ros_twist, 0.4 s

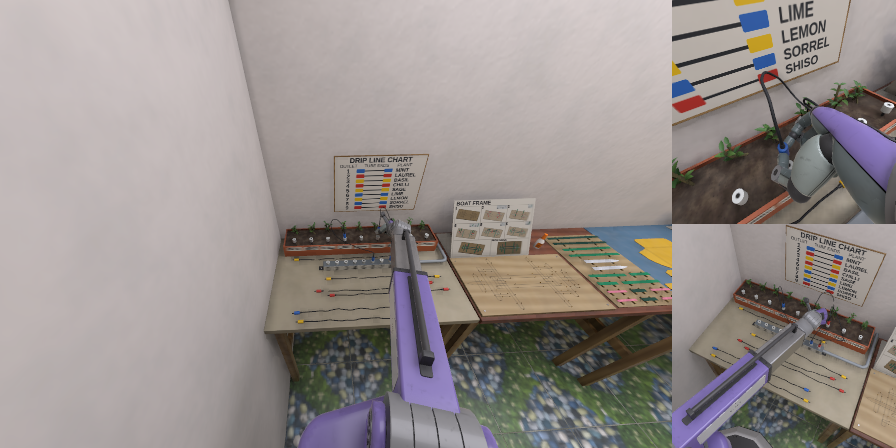R 817 -247 134, 49 48 -73, 57 -80 -15, 0, tips 18 37 104, 19 59 104, 7 32 70, -8 29 64, -17 31 56. Base. Camera 39 151 893, 74 -17 -65, -23 -97 0

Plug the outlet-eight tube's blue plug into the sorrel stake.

twist: {linear: {x: 0.001, y: 0.001, z: -0.035}, angular: {x: 0.02, y: -0.02, z: -0.01}}
gripper: {position: 0.000}
thumb: {thumb_x: -0.006, thumb_y: -0.024, thumb_z: 0.023}
index: {index_x: -0.005, index_y: 0.020, index_z: 0.022}
middle: {middle_x: 0.000, middle_y: 0.000, middle_z: 0.000}
ring: {ring_x: 0.000, ring_y: 0.000, ring_z: 0.000}
little: {little_x: 0.000, little_y: 0.000, little_z: 0.000}
cmd_vel: {linear: {x: 0.000, y: 0.000}, angular: {z: 0.000}}
